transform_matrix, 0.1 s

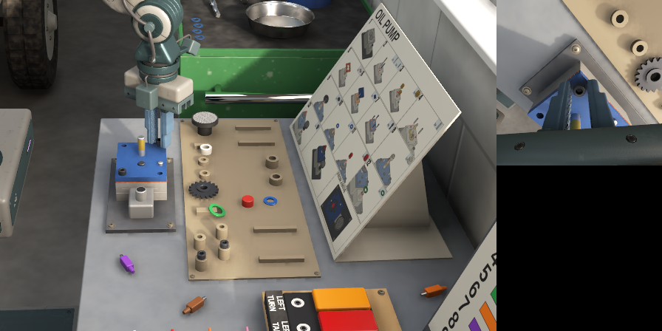R 440 -119 67, 1 1 -100, 81 -58 0, 17. Base. Camera 431 -1311 766, 12 84 -53, 99 -11 5
matrix: 0.581 0.814 0.007 0.440 0.814 -0.581 0.006 -0.119 0.009 0.002 -1.000 0.067; gripper: 0.017
base: 0.000 0.000 0.000

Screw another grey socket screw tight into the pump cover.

matrix: 0.087 0.996 0.003 0.441 0.996 -0.087 0.008 -0.119 0.009 0.002 -1.000 0.067
